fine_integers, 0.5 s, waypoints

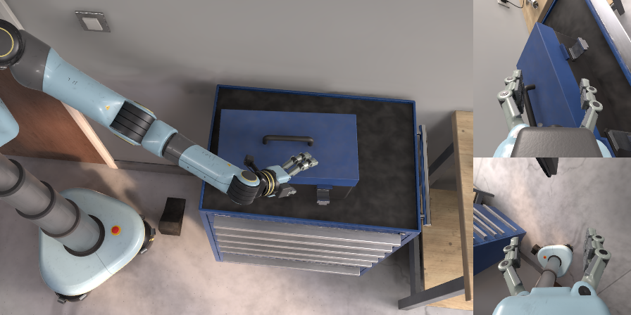R 504 -246 1101, 37 16 -92, -12 -97 -22, 104. L 609 678 1154, 15 78 -61, 16 -62 -76, 94. Camera 875 269 2369, -32 23 -92, 62 78 -2
50355,-24642,110090,-28922,2336,-5320,10400,60853,67752,115434,-22330,-945,-2555,9444

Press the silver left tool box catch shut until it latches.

50359,-24612,110101,-28917,2327,-5327,10398,60458,64756,116506,-22202,-364,-2490,9844
